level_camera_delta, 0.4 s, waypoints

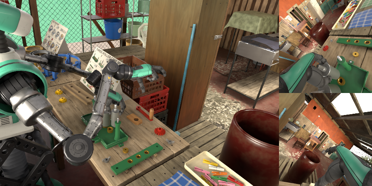R 98 457 915, 60 77 23, 71 -64 29, 96, tips 15 -12 123, 24 105 124, 6 106 125, -10 40 66, -21 39 60. L -77 694 998, 0 100 -1, -99 0 -14, 35, tips 16 -24 124, 25 -75 125, 6 -74 125, -10 -43 56, -22 -42 51. Base. Camera 840, 4 49 87, 100 -8 0

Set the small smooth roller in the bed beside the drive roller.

R499499500500500500500t500500500i500500500m500500500r500500500l500499501 L492497497500500500485t504457480i496525493m499522492r500500500l500500500 B500500500
